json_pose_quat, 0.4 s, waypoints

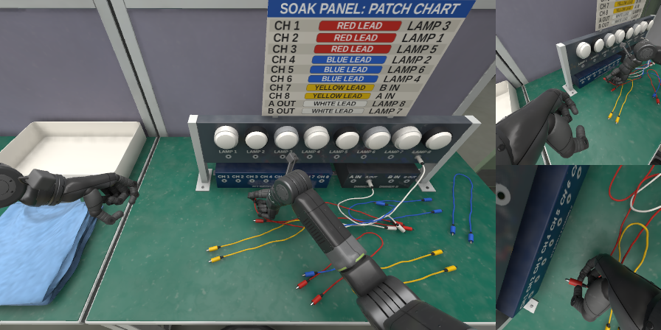R 496 -8 860, 32 81 -48, 6 -52 -85, 0, tips 18 37 106, 18 59 107, 6 46 62, -10 43 56, -22 42 50. L 352 275 1028, -21 -46 -86, -95 32 6, 13, tips 17 -27 106, 18 -66 108, 6 -43 75, -10 -40 66, -22 -39 60. Base. Head 0 47. Camera 70 2 1485, 68 0 -73, 0 -100 0
{"right": {"position": [0.496, -0.008, 0.860], "rotation": [0.484, -0.859, 0.056, -0.158], "gripper": 0.000, "thumb": [0.018, 0.037, 0.106], "index": [0.018, 0.059, 0.107], "middle": [0.006, 0.046, 0.062], "ring": [-0.010, 0.043, 0.056], "little": [-0.022, 0.042, 0.050]}, "left": {"position": [0.352, 0.275, 1.028], "rotation": [0.228, 0.571, -0.779, 0.127], "gripper": 0.013, "thumb": [0.017, -0.027, 0.106], "index": [0.018, -0.066, 0.108], "middle": [0.006, -0.043, 0.075], "ring": [-0.010, -0.040, 0.066], "little": [-0.022, -0.039, 0.060]}, "base": [0.000, 0.000, 0.000], "head": [0.001, 0.821]}

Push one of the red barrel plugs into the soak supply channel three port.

{"right": {"position": [0.526, -0.004, 0.837], "rotation": [0.505, -0.838, 0.109, -0.179], "thumb": [0.019, 0.052, 0.097], "index": [0.021, 0.045, 0.099], "middle": [0.006, 0.045, 0.063], "ring": [-0.011, 0.043, 0.055], "little": [-0.022, 0.042, 0.051]}, "left": {"position": [0.352, 0.275, 1.027], "rotation": [0.228, 0.571, -0.778, 0.128], "ring": [-0.010, -0.040, 0.067], "little": [-0.020, -0.039, 0.059]}}
